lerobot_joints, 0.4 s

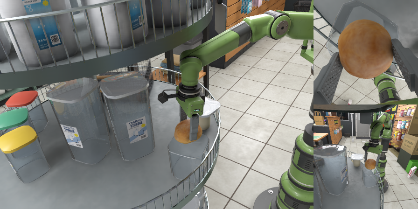R joints -14 71 36 -25 83 -20, 585 141 178, 7 -1 -100, 18 -98 2, 74. Camera 700 801 716, -3 -84 -54, -99 10 -10
{"j1.pos": -14.2, "j2.pos": 70.6, "j3.pos": 36.0, "j4.pos": -25.4, "j5.pos": 82.8, "j6.pos": -19.5, "grip.pos": 71}

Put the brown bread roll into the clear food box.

{"j1.pos": -14.4, "j2.pos": 70.1, "j3.pos": 37.4, "j4.pos": -23.3, "j5.pos": 81.5, "j6.pos": -19.7, "grip.pos": 71}
